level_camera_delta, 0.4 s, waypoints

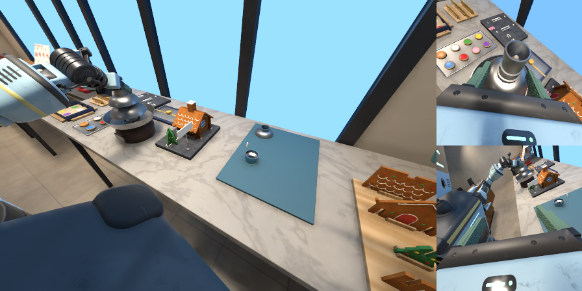R 293 125 93, -90 18 40, 44 28 85, 110. L -414 213 611, -11 58 81, 99 1 12, 75. Base. Camera 437, 0 64 77, 100 0 0

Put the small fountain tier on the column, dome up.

R500500500 L533477460500500500500 B500500500
